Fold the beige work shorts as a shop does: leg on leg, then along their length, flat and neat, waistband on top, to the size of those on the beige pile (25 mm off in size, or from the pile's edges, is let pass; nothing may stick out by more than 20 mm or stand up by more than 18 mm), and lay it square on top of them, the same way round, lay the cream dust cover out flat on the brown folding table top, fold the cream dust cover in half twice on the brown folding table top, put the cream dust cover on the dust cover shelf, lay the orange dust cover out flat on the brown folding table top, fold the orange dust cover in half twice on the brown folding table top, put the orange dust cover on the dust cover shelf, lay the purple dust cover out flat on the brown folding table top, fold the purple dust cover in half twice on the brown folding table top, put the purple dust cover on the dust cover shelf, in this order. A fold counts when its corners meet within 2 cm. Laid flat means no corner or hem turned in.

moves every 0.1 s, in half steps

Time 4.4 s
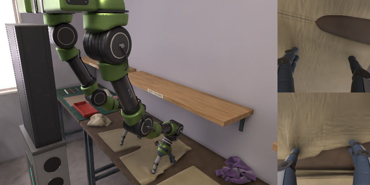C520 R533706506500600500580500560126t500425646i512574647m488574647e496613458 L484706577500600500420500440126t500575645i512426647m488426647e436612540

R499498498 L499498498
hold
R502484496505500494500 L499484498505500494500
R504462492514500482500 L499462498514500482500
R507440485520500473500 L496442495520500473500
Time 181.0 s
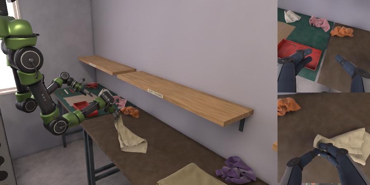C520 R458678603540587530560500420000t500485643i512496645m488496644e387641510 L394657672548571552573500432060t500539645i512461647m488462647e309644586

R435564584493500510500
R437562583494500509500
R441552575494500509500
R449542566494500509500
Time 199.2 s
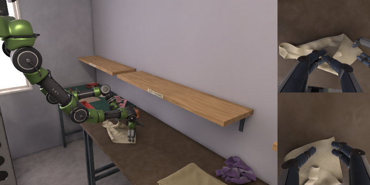C520 R487707584499600500477500403040t500471646i512528647m488528647e413628521 L460684613520597516560500420000t500504645i512497648m488497646e354631596

hold
hold
Rt500499500
hold
Ri500499500
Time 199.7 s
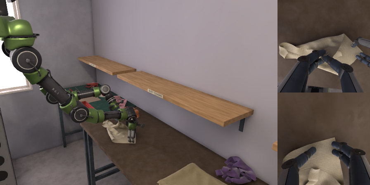C520 R487708584500600500477500403040t500471645i512528646m488528646e414628521 L460684612520597516560500420000t500504645i512497648m488497646e354631596

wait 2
Rt500504500i500495500m500495500
R497506500
Rt500505500
Rt500505500i500495500m500495500
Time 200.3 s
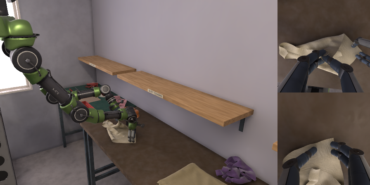C520 R487708584500600500477500403034t500474645i512525646m488525646e414628521 L460684613520597516560500420000t500504645i512497648m488497646e354631596

Rt500505500m500495500
Rt500505500i500495500m500495500
Rt500505500i500495500m500495500
Rt500502500m500495500
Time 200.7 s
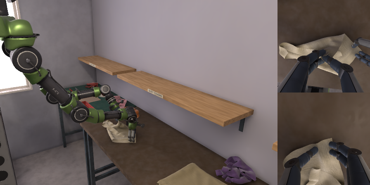C520 R487708584500600501477501403027t500477646i512522647m488521647e414628521 L460684613520597516560500420000t500504645i512497648m488497646e354631596

Rt500500499i500495500m500495500
Rm500495500
Ri500498500m500495500
Rt500499500i500501500m500495500
R497506500i500501500m500495500
Rt500501500i500498499m500498499
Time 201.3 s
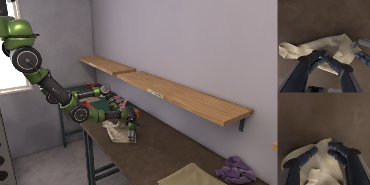C520 R487708584500600500477500403026t500476645i512520646m488517647e414628521 L460684612520597516560500420000t500504645i512497648m488497646e354631596

Rt500504499i500496499m500496498
Rt500507498i500494498m500494498
Ri500494499
Rt500509497i500491498m500494498
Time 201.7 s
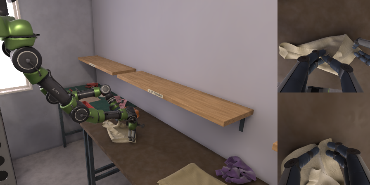C520 R487708584500600500477500403017t500481643i512517645m488511645e414628521 L460684613520597516560500420000t500504645i512497648m488497646e354631596

Rt500516495i500486496m500489496
Rt500518492i500483494m500486494
Rt500515494i500486495m500488495
R497492500500498500500t500510496i500490497m500490496
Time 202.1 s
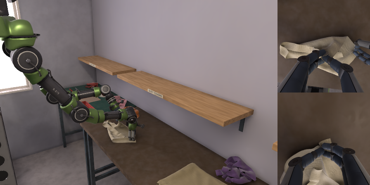C520 R487709584500600500477500403000t500493639i512504642m488504642e414628521 L460684613520597516560500420000t500504645i512497648m488497646e354631596

R496474495500496497500t500510496m500490496
R497456490499492496500i500492497m500489496
R499442488498490494500t500511495i500491496m500488495
R498438487498490494500t500512495m500488495
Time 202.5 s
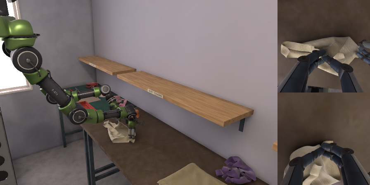C520 R487703582502600500481500402000t500493640i512503642m488503643e411630520 L460684613520597516560500420000t500504645i512497648m488497646e354631596

R499438488498490494500
R497444490498492494500i500491496
R499462491499494496500t500513494i500490496m500487494
R499478496
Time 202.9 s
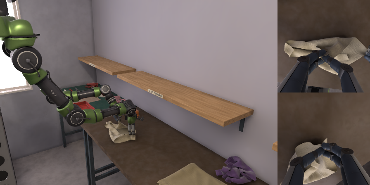C520 R487695581505600499486500401000t500493641i512503643m488503644e409632518 L460684613520597515560500420000t500504645i512497648m488497646e354631596

hold
Ri500489495m500486494
Rt500514493
Rm500486493
Rm500486493
R489476498501494494500 L489482508502492499500
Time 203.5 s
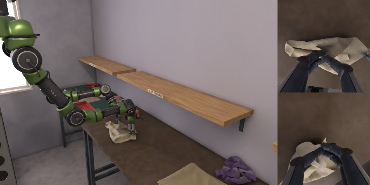C520 R487694581505600499486500401000t500493641i512502644m488502645e409632518 L460684613520597516560500420000t500504645i512497648m488497646e354631596

R479446495499484486500 L476460518504484495500
R470418492500476480500t500515493 L464440529505476494500
R465402489501470474500 L456430532505472494500
R465396489500470473500i500489495 L456426534505470494500
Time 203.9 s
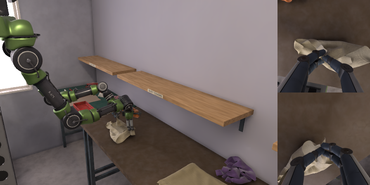C520 R484684580514599501496501400000t500493642i512503644m488503645e403635515 L456677616521596520567500426000t500504645i512497648m488497646e349634596

R465396489500468473500t500515492i500488494m500485492 L457428536506470495500
R467398492500470473500 L457428536506470495500i500521488
R467398492501470474500 L457428536506470495500
R468396493501476474500 L458420531508476494500
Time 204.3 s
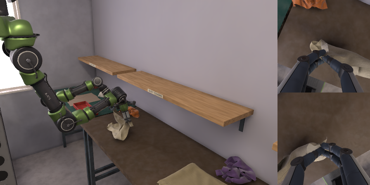C520 R480668579528596505513501401000t500494642i512502644m488503645e397638511 L450666622520594526578500438000t500504645i512497647m488497646e344636595

R468394496502484476500 L458410521511486492500
R469394498502490479500 L462400513515494489500
R469394498503494480500 L463398507516500488500
R470394497505498479500 L465394506518502487500
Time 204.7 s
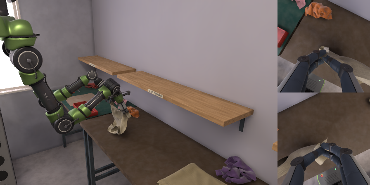C520 R475652579540591509521500402000t500494642i512502644m488503645e394639511 L444651625524591533582500443000t500503645i512498647m488497646e341638594

R470396497505498479500 L466394507518502487500
R469396498505498479500 L464394509519502489500
R467396499505498479500 L463394507519502489500
R469394498505498479500 L463396507517502490500
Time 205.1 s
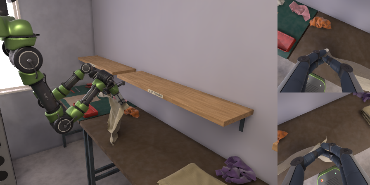C520 R471635578550586512522501402000t500494642i512502644m488502645e393639511 L439634627530586542581500441000t500503645i512498647m488497646e341638594

R469394498505498479500 L462396505517502490500
R470392500505498479500 L462396505516502488500
R470394500505498479500 L465396506518502487500
R474416499 L471418504515500489500
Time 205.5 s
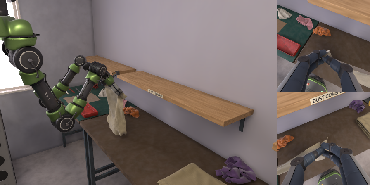C520 R467619578559579515524501403000t500494642i512502644m488502645e394638514 L434618628536579549580500440000t500503644i512498647m488497646e343637595

R484448499501500492500 L481448501
L490476500
hold
hold
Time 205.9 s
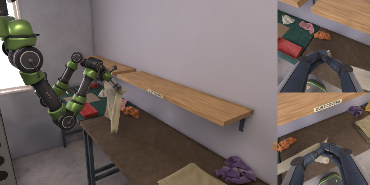C520 R465612578562577515524500403000t500494642i512502644m488502645e396637517 L431612628538577552580500441000t500503644i512498647m488497646e344636595

hold
hold
hold
hold
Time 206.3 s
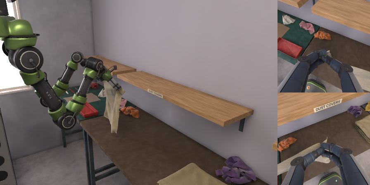C520 R465612578562577515524500403000t500494642i512502644m488502645e396637517 L431612628538576552580500441000t500503644i512498647m488497646e344636595

L499498498
hold
hold
L499500498
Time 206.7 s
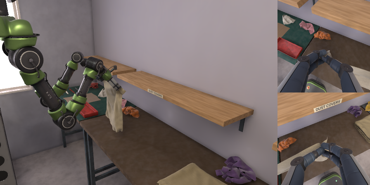C520 R465612578562577515524500403000t500494642i512502644m488502645e396637517 L432612628538577552580500441000t500503644i512498647m488497646e344636595

hold
hold
hold
hold
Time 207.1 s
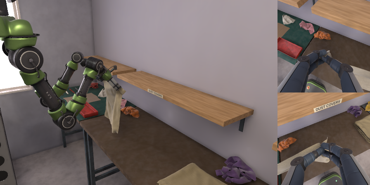C520 R465612578562577515524500403000t500494642i512502644m488502645e396637517 L432612628538577552580500441000t500503644i512498647m488497646e344636595

hold
hold
hold
hold
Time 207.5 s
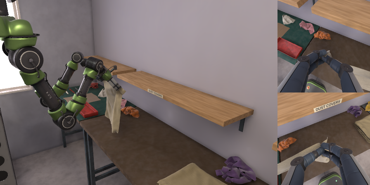C520 R465612578562577515524500403000t500494642i512502644m488502645e396637517 L432612628538577552580500441000t500503644i512498647m488497646e344636595

hold
hold
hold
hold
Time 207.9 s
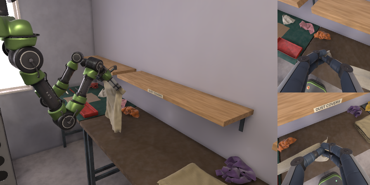C520 R465612578562577515524500403000t500494642i512502644m488502645e396637517 L432612628538577552580500441000t500503644i512498647m488497646e344636595

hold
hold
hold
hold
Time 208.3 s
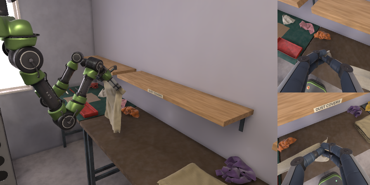C520 R465612578562577515524500403000t500494642i512502644m488502645e396637517 L432612628538577552580500441000t500503644i512498647m488497646e344636595

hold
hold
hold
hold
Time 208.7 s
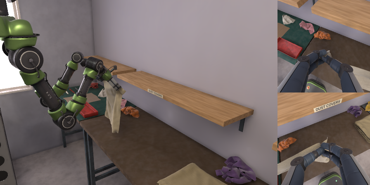C520 R465612578562577515524500403000t500494642i512502644m488502645e396637517 L432612628538577552580500441000t500503644i512498647m488497646e344636595

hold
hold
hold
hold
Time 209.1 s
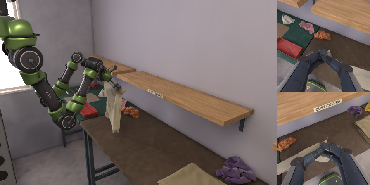C520 R465612578562577515524500403000t500494642i512502644m488502645e396637517 L432612628538577552580500441000t500503644i512498647m488497646e344636595

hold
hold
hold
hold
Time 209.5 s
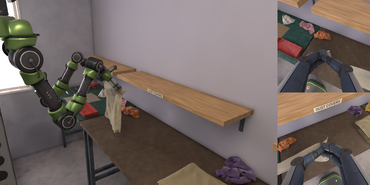C520 R465612578562577515524500403000t500494642i512502644m488502645e396637517 L432612628538577552580500441000t500503644i512498647m488497646e344636595

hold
R475510486500500503500 L475510489497500502500
R454522474497500507500 L452524481494500505500
R435534465498500511500 L433534472490500507500
R429536463497500512500 L425538468489500508500
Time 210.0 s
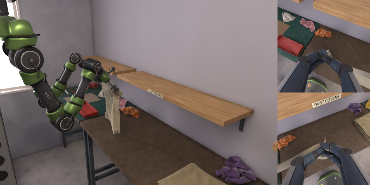C520 R460615576559579515524500403000t500494642i512502644m488502645e392639514 L427615626537579550580500441000t500503644i512498647m488497646e340638594

R427538461496500515500 L424538466487500509500
R429542460496500515500 L425542465487500509500
R434548464496500515500 L432548468489500508500
R439554467497500512500 L440554469491500509500
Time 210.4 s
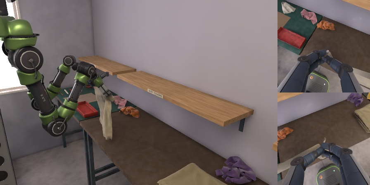C520 R449622570553584513524500403000t500494642i512502644m488502645e384642507 L415622621533583544580500440000t500503644i512498647m488497646e329641591

R446558470497500512500 L444558471491500509500
R446560470497500510500 L444560471490500507500
R449562470497500510500 L446562473490500507500
R449564470497500510500 L448564473490500507500
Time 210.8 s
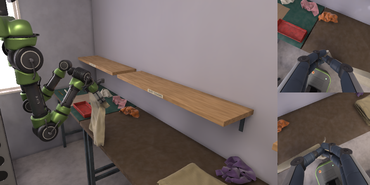C520 R441631565548587512524500403000t500494642i512502644m488502645e375644498 L406631616530587540580500440000t500503644i512498647m488497646e317644587

R453572472498500511500 L454572474492500506500
R458580473498500511500 L460582475492500506500
R462588475497500510500 L464590477492500506500
R466590477499500508500 L468592479492500506500
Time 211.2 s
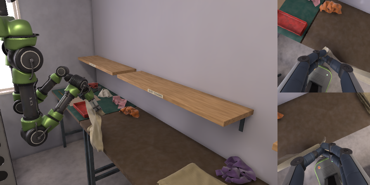C520 R434643561543590511524500403000t500494642i512502644m488502645e365644488 L400643612527589536580500440000t500503644i512498647m488497646e304644583

R474592482 L475594483
R485594489 L486592491
R491594494 L492594496
R499594498 L498594501
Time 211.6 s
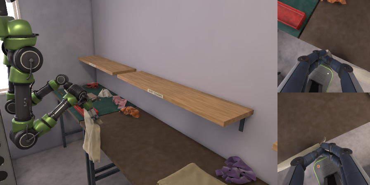C520 R431658559541591510524501403000t500494642i512502644m488502645e357642480 L397658611525591534580500440000t500503644i512498647m488497646e293643580

R515588507500498500500 L513588511500502500500
R532582517 L530582520
R545578522500496500500 L543576528500504500500
R553576526 L550574531500504500500
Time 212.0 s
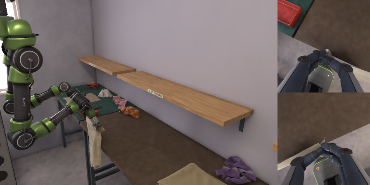C520 R434672561541591511525500403000t500494642i512502644m488502645e356642480 L401672613525591534580500440000t500503644i512498647m488497646e293643580

R557574528500496500500 L552574531500504500500
R558572529500496500500 L555572532502504499500
R566564536500494497500 L563566539503506498500
R576556544502494496500 L574556545504506495500
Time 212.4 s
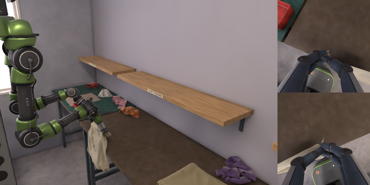C520 R444684566540591511527500404000t500494642i512502644m488502645e362643486 L410683618526591534578501438000t500503644i512498647m488497646e301644582

R582550549503494493500 L584550551504506495500
R588546553503494493500 L589546551504506495500
R588544553503494493500 L589546554505506496500
R584542551503494493500 L584542551505506496500
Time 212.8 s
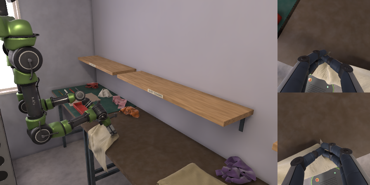C520 R458692574543589514530500405000t500494642i512502644m488502645e372644495 L424691626529589534576500435000t500503644i512499647m488497646e313644587

R560530535 L560530538505506496500
hold
R512504506
hold
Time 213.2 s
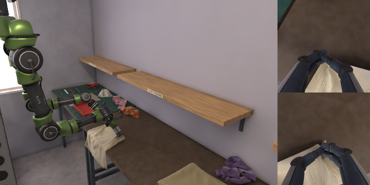C520 R465696579544589515532500405000t500494642i512502644m488502645e378643500 L431695631531588535575500433000t500503644i512499647m488497646e321643590

L499498498
hold
hold
hold
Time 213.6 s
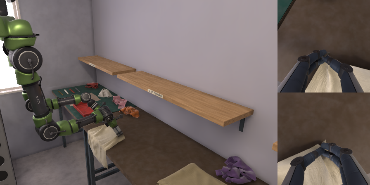C520 R466695579544588515532500405000t500494642i512502644m488502645e379643500 L431695631531588535575500433000t500503644i512499647m488497646e321643590

R499500498 L500500500
R499500498
hold
hold
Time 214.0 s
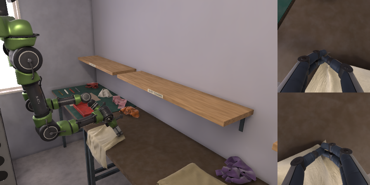C520 R466696579544588515532500405000t500494642i512502644m488502645e379643500 L432695631531588535575500433000t500503644i512499647m488497646e321643590

L500498500
hold
hold
hold
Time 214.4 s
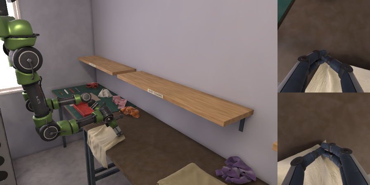C520 R466696579544588515532500405000t500494642i512502644m488502645e379643500 L432695631531588535575500433000t500503644i512499647m488497646e321643590

hold
hold
hold
hold
hold
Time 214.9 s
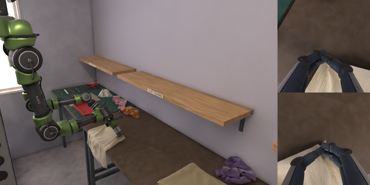C520 R466696579544588515532500405000t500494642i512502644m488502645e379643500 L432695631531588535575500433000t500503644i512499647m488497646e321643590

hold
hold
hold
hold
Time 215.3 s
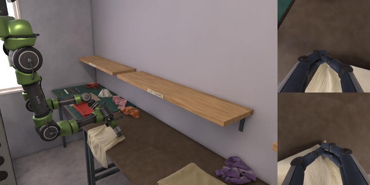C520 R466696579544588515532500405000t500494642i512502644m488502645e379643500 L432695631531588535575500433000t500503644i512499647m488497646e321643590

hold
hold
hold
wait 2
B505500500
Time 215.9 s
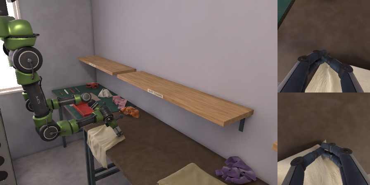C520 R466696579544588515532500405000t500494642i512502644m488502645e379643500 L432695631531588535575500433000t500503644i512499647m488497646e321643590

B516498500
R501500502 B529497500
B540496500
B546496500
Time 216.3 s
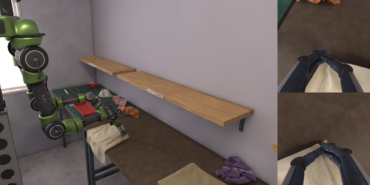C520 R474695584545588515532500405000t500494642i512502644m488502645e389643505 L441695636532588536575500433000t500503644i512499647m488497646e331643595

B547495500
B543496500
B534497500
B521498500
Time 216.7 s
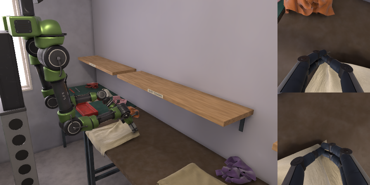C520 R492696593544589515532500405000t500494642i512502644m488502645e404643514 L458696645531588535575501433000t500503644i512499647m488497646e347643604

hold
hold
hold
hold
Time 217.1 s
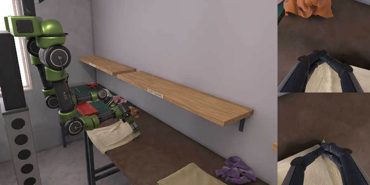C520 R492695593544588515532500405000t500494642i512502644m488502645e406643514 L458695645531588536575500433000t500503644i512499647m488497646e348643604

hold
hold
hold
hold
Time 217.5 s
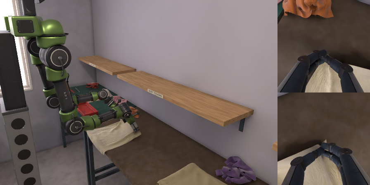C520 R494696594544588515532500405000t500494642i512502644m488502645e406643515 L460696646531588535575500433000t500503644i512499647m488497646e349643605

hold
hold
hold
L500500500
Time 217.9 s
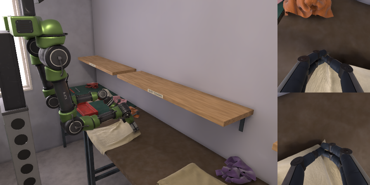C520 R493696593544588515532500405000t500494642i512502644m488502645e406643515 L459695646531588535575500433000t500503644i512499647m488497646e349643604

hold
hold
hold
hold
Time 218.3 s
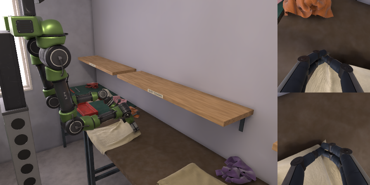C520 R493696593544588515532500405000t500494642i512502644m488502645e406643515 L459695646531588535575500433000t500503644i512499647m488497646e349643604

R513504508500496500500 L511504509500504500500
R529512516500494500500 L526512518500506500500
R542518524500492500500 L537516527500508500500
R547520528500490500500 L542520531500510500500
